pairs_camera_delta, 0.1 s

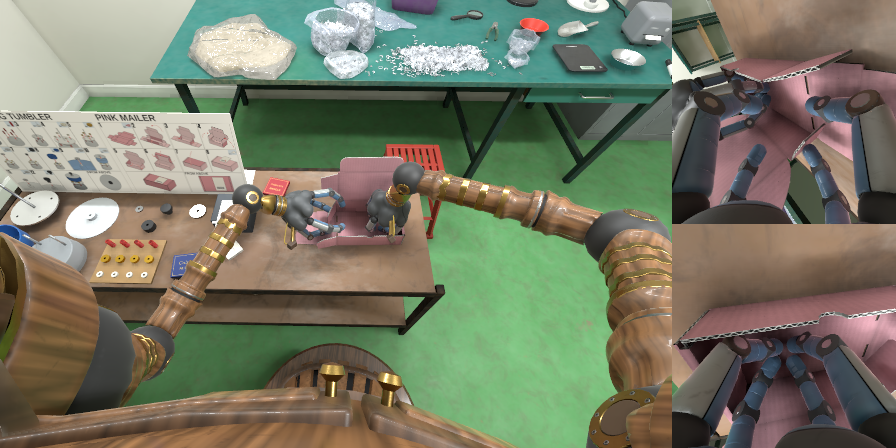R 141 0 979, -15 40 90, -64 -74 22, 14, tips 0 -16 178, 19 0 180, 0 18 179, -19 0 179. L -8 -21 944, 82 16 56, -42 82 38, 81, tips 0 50 179, 50 0 179, 0 -51 178, -52 1 179. Base. Camera 858, 0 -52 -85

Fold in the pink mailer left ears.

R: position x=+2 y=+7 z=+9 rotation rx=-0.2 ry=-0.1 rz=+0.1 grip=+20 thumb thumb_x=+0 thumb_y=-21 thumb_z=+9 index index_x=-1 index_y=+0 index_z=-1 middle middle_x=+0 middle_y=+0 middle_z=+0 ring ring_x=-8 ring_y=+1 ring_z=+3 | L: position x=+15 y=+1 z=-1 rotation rx=-2.6 ry=-0.3 rz=-1.5 grip=+1 thumb thumb_x=+0 thumb_y=+0 thumb_z=+0 index index_x=+0 index_y=+0 index_z=+0 middle middle_x=+0 middle_y=+0 middle_z=+0 ring ring_x=+2 ring_y=+0 ring_z=+0 | base forward=+0 left=+0 turn_left=+0.0
